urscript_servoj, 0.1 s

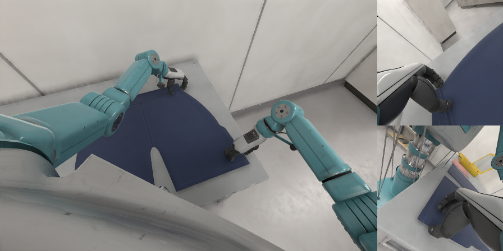R joints 47 10 -54 65 75 -89 -93, 406 -39 19, 0 -1 -100, -67 75 0, 46, tips 15 17 124, 21 77 125, 4 77 125. L joints 43 19 -7 49 45 -59 -45, 603 316 16, 0 0 -100, -86 51 0, 46, tips 15 -16 124, 21 -77 125, 4 -77 125. Torso joints 362. Base. Head 25 58. Camera 112 29 603, 48 22 -85, 42 -91 0
servoj([0.8187, 0.1774, -0.9368, 1.1365, 1.3081, -1.5568, -1.6148]) # right
rq_move(134) # right
set_thumb([0.015, 0.017, 0.124]) # right
set_index([0.021, 0.077, 0.125]) # right
set_middle([0.004, 0.077, 0.125]) # right
servoj([0.7433, 0.3399, -0.1304, 0.8624, 0.7893, -1.0276, -0.7910]) # left
rq_move(134) # left
set_thumb([0.015, -0.016, 0.124]) # left
set_index([0.021, -0.077, 0.125]) # left
set_middle([0.004, -0.077, 0.125]) # left
set_torso([0.362])
set_base([0.000, 0.000, 0.0000])
set_head([0.4362, 1.0122])

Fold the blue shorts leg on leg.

servoj([0.8177, 0.1725, -0.9385, 1.1209, 1.3055, -1.5510, -1.6254]) # right
set_thumb([0.015, 0.016, 0.124]) # right
servoj([0.7476, 0.3361, -0.1293, 0.8402, 0.7943, -1.0149, -0.8058]) # left
set_index([0.021, -0.076, 0.125]) # left
set_base([0.000, 0.000, 0.0002])
set_head([0.4372, 1.0117])
